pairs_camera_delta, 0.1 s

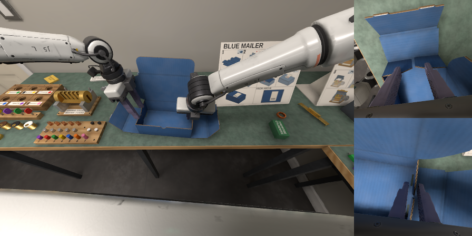R 69 -6 554, 3 25 97, 100 6 -5, 20. L -172 -33 529, 18 60 78, 10 -80 59, 54. Base. Head 4 53. Camera 1331, 0 -61 -80

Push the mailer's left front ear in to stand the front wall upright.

R: position x=+3 y=-21 z=-36 rotation rx=-3.5 ry=+0.0 rz=+0.0 | L: position x=-2 y=+5 z=+3 rotation rx=-0.2 ry=-0.2 rz=+0.2 grip=-1 | base forward=+0 left=+0 turn_left=+0.0 | head pan=+0.0 tilt=-0.1
